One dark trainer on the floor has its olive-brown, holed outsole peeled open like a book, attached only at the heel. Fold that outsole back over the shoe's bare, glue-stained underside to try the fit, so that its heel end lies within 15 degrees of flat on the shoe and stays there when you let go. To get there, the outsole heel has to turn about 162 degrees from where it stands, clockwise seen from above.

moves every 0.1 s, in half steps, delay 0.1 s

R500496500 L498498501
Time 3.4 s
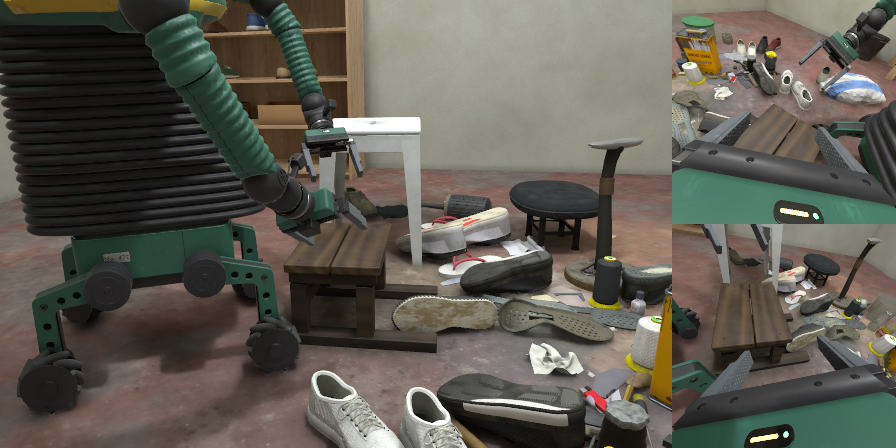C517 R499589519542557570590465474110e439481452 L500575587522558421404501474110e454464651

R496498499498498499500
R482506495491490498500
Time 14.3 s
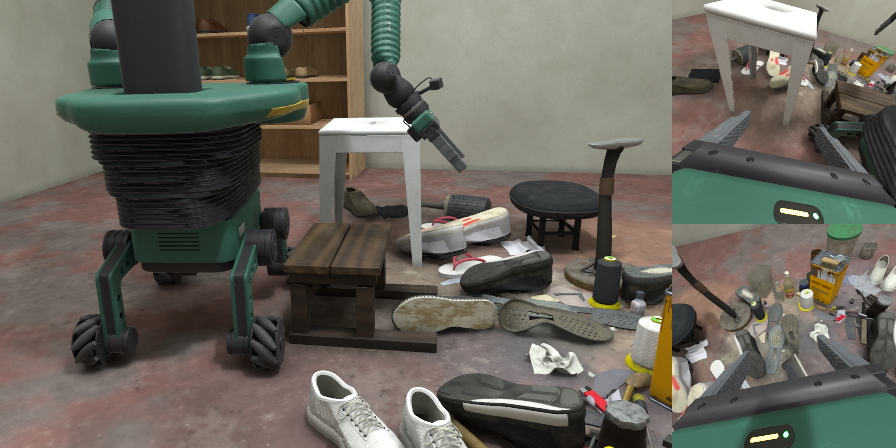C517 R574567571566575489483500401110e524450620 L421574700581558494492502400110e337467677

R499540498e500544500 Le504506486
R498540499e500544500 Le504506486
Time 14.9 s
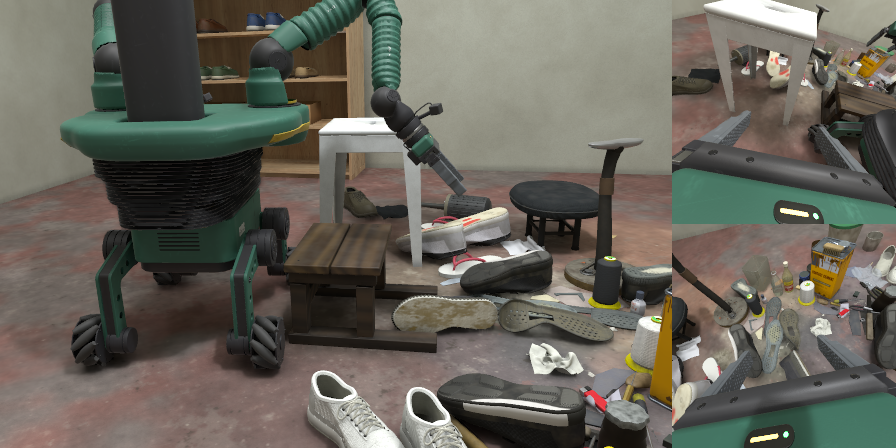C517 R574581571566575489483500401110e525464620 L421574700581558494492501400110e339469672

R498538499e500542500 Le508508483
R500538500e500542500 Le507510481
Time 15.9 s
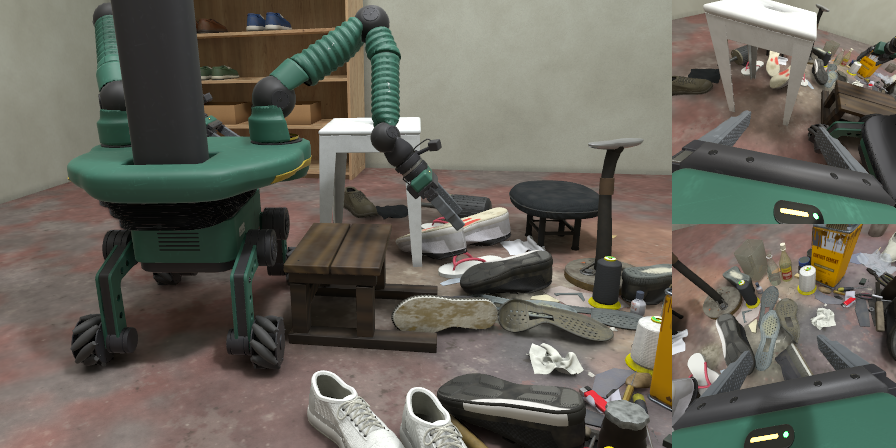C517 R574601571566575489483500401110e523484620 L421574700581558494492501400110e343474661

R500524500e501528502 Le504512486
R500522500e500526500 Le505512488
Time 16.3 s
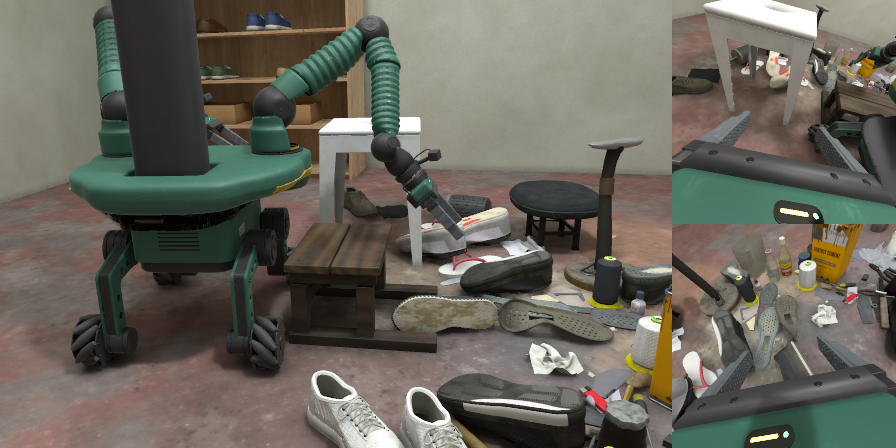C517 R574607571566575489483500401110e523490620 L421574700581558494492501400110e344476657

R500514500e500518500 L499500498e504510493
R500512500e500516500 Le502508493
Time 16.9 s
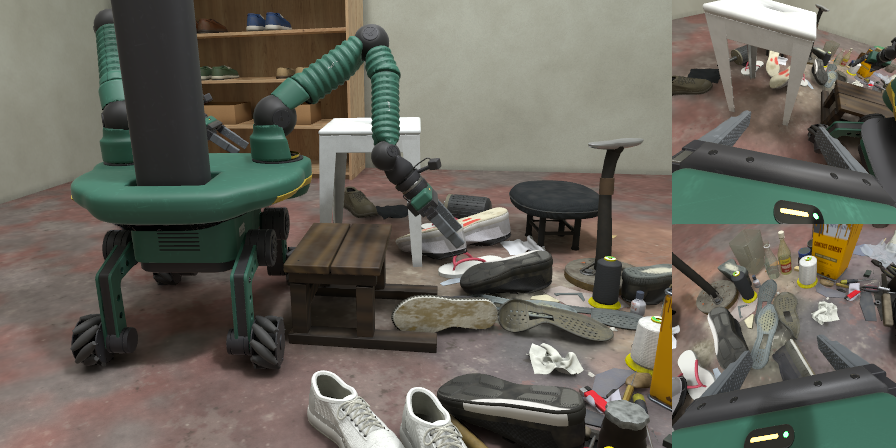C517 R574612571566575489483500401110e523495620 L421575699581558494492501400110e345478654

hold
hold
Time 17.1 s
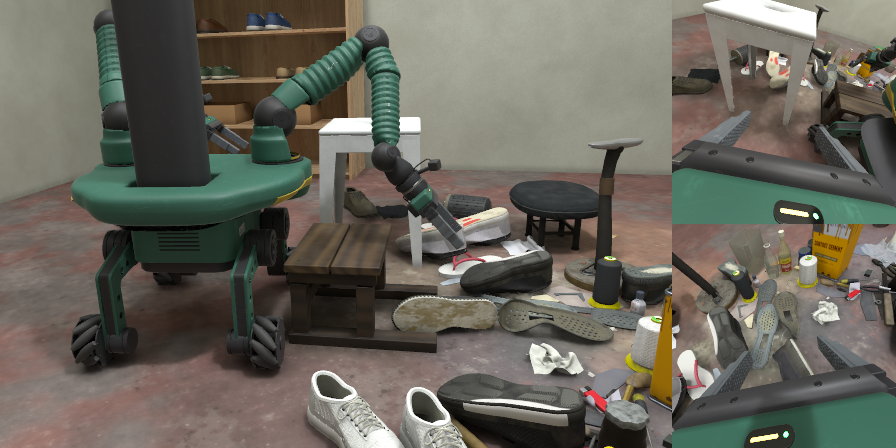C517 R574612571566575489483500401110e523496620 L421575700581558494492501400110e345478654

R515510500494500502496
R531524500488500501488
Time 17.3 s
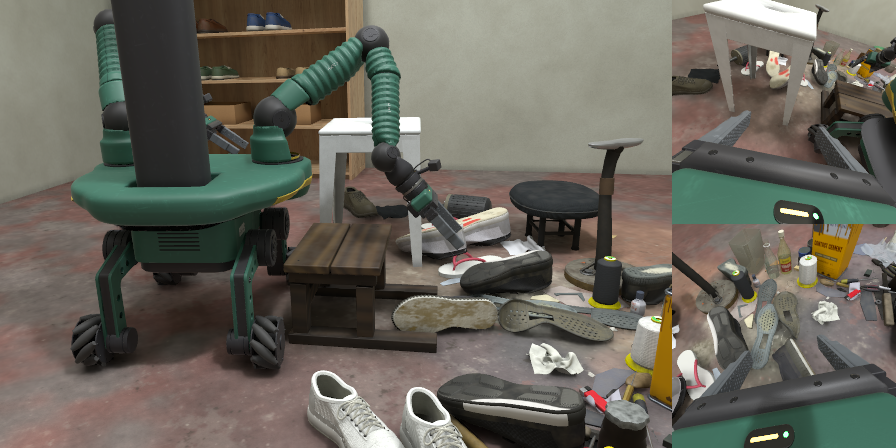C517 R574612571566575489483500401110e524496620 L421575700581558494492501400110e345478654

R549538497482500503500
R561544495476502503491
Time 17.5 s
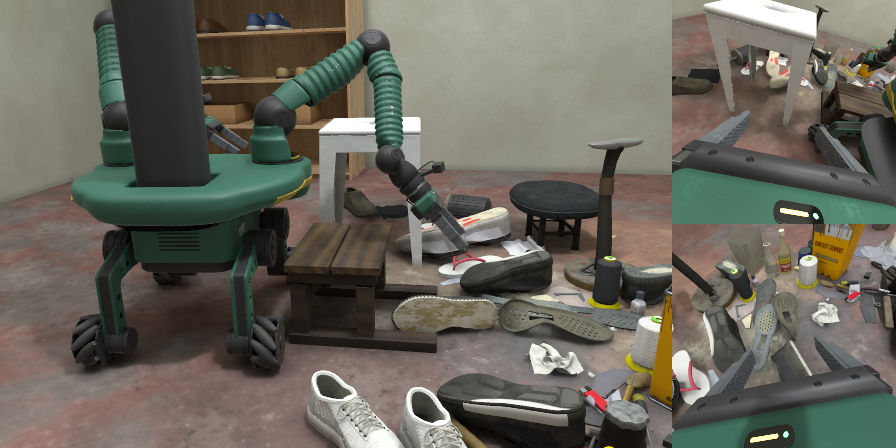C517 R577615571565575486484496401098e525499623 L421575700581558494492501400110e345478654

R572552496472502504500
R576554497470500504490
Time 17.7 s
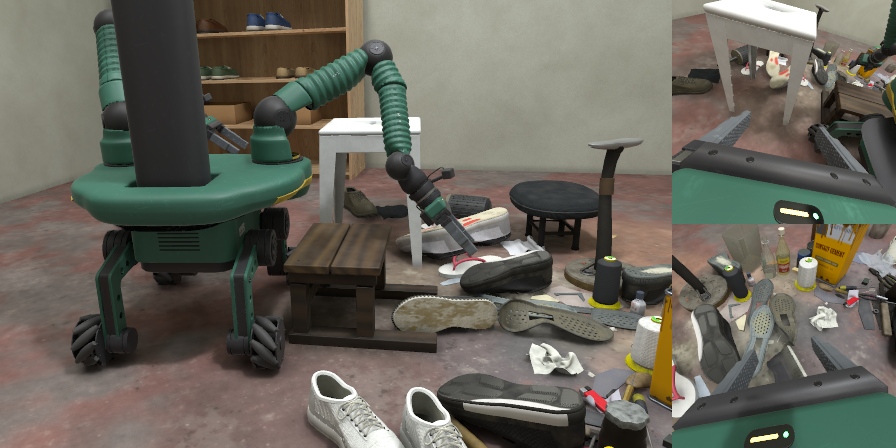C517 R584620570564574479483487402089e527506628 L421575700581558494492501400110e345478654

R578556497470500504500
R578556497470502504491
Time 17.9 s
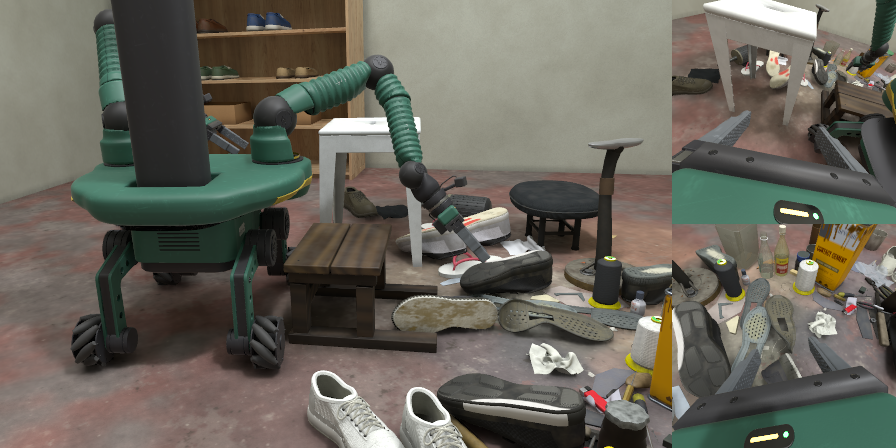C517 R592626570562573472484477404079e528516634 L421575700581558494492501400110e345478654

R578556497470502504500
R578554497469500502492
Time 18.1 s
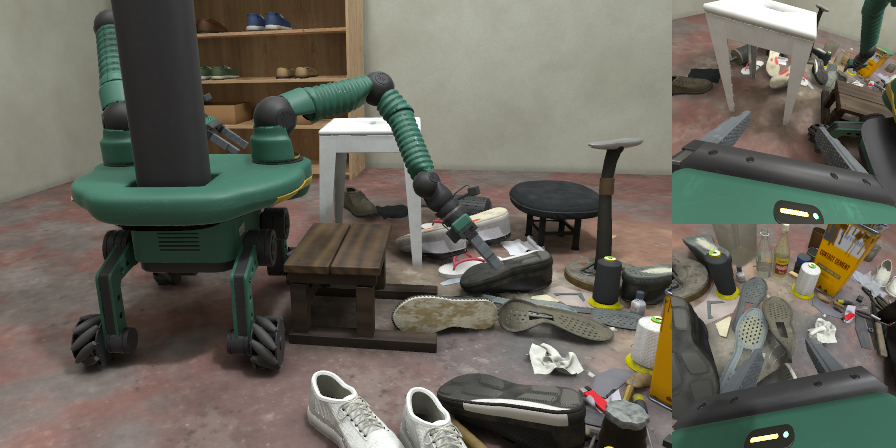C517 R601633569561571464484466407070e529527638 L421575700581558494492501400110e345478654

R574550498471500502500
R566546500474500503496
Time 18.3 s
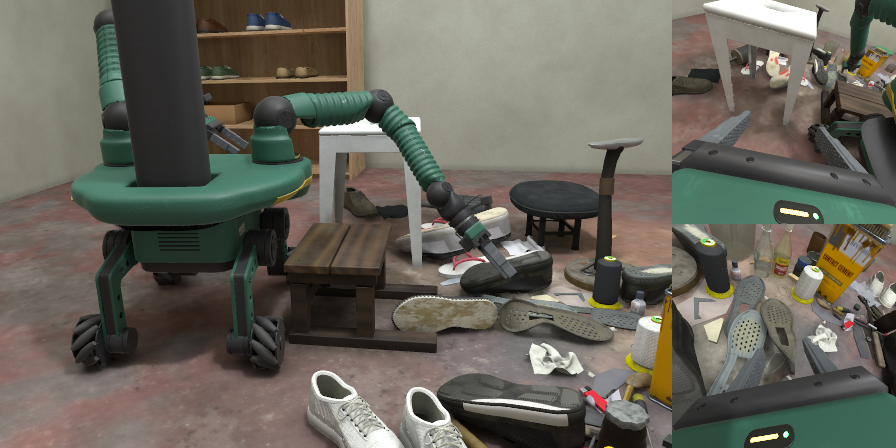C517 R609639568559567456485456412062e528540640 L421575700581558494492501400110e345478654

R554538499478500502500
R539528499484500500500
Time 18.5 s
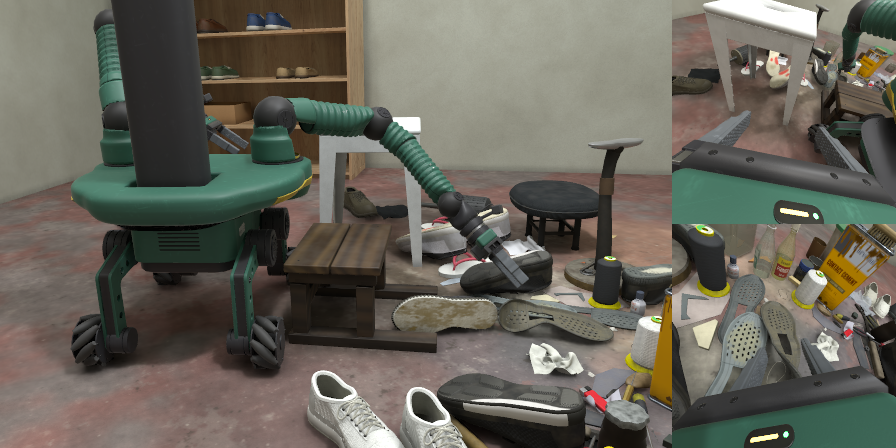C517 R617644568558564450485448416058e528551638 L421575700581558494492501400110e345478654

R521512500
hold
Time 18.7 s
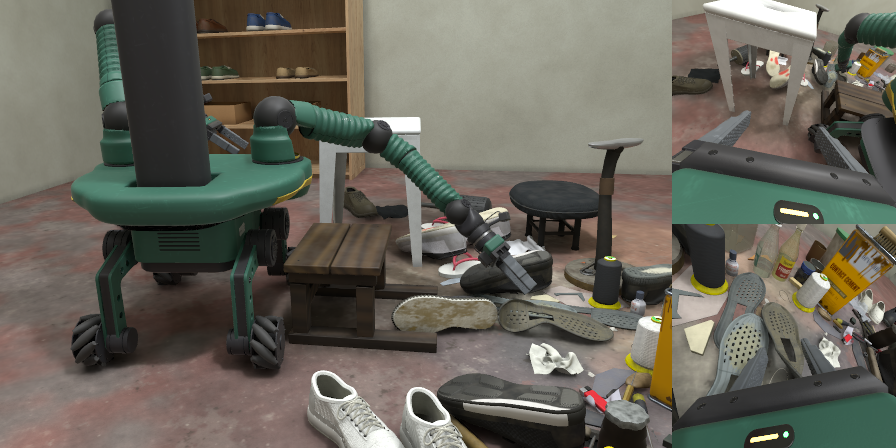C517 R621648568558561446486442420058e527559636 L421575700581558494492501400110e345478654

R502496499
hold
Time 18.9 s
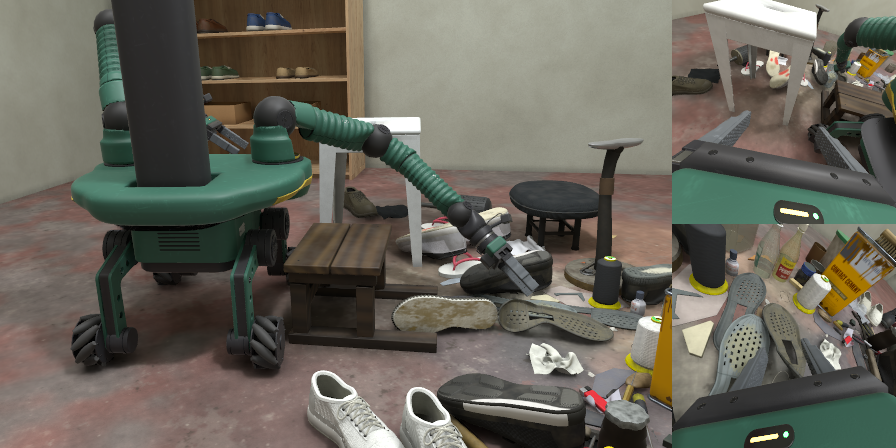C517 R622649568558560445486441420058e527560635 L421575700581558494492501400110e345478654

hold
hold
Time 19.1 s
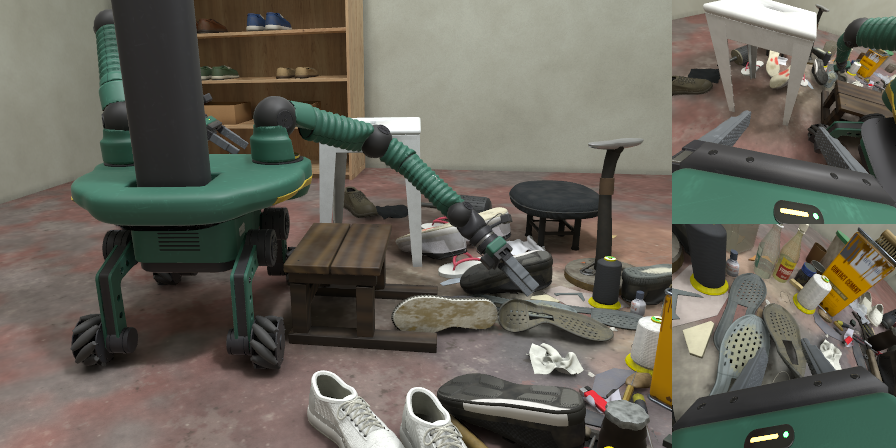C517 R622649568558560445486442420058e527560635 L421575700581558494492501400110e345478654

hold
hold
R500496500
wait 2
R507502496498500501500
R512510490
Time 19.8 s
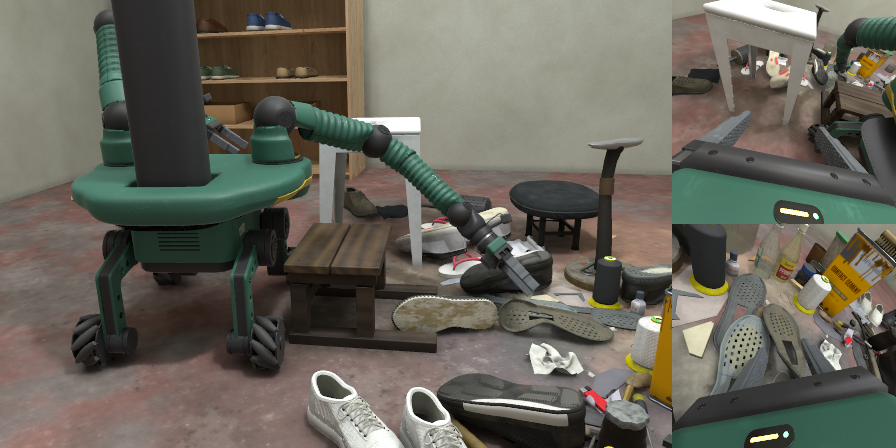C517 R622649568558560445486442420058e527560635 L421575700581558494492501400110e345478654

R515518485496500501500
R518520482496500499500
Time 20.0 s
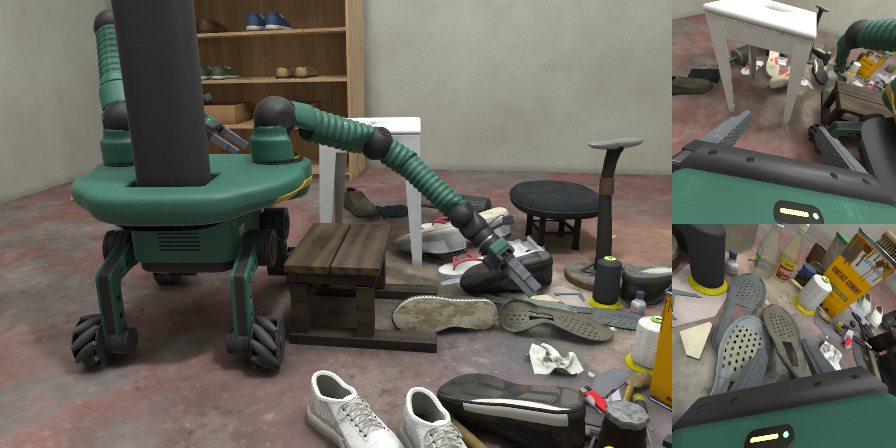C517 R623650567558560445486441421058e528562633 L421575700581558494492501400110e345478654

R519522480
R519522480498498501500
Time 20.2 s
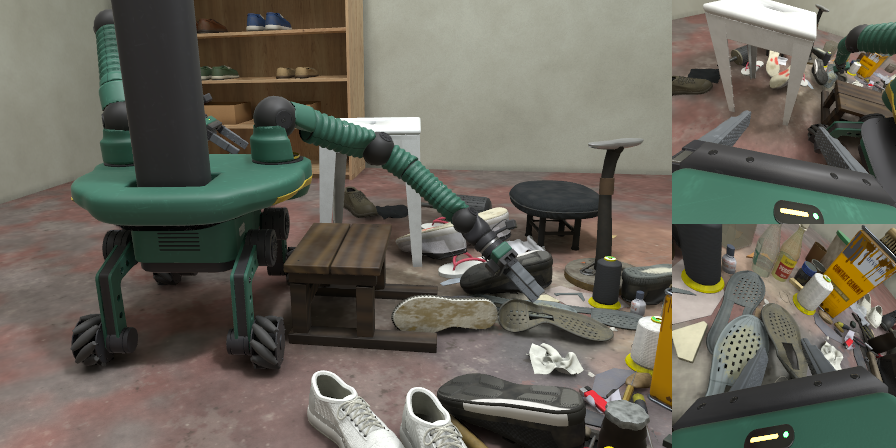C517 R625653566557559443486439422058e528566629 L421575700581558494492501400110e345478654

R519520480498498501500
R519518480
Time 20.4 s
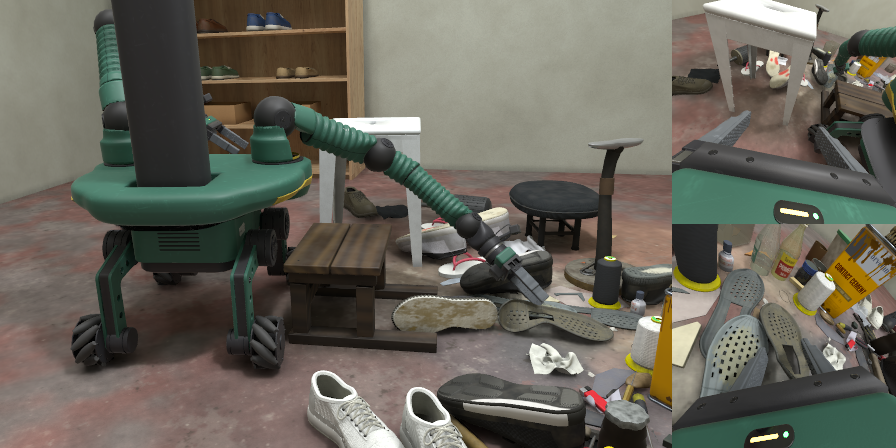C517 R627655563557559443486438422058e529569624 L421575700581558494492501400110e345478654

R518516482
R515514485
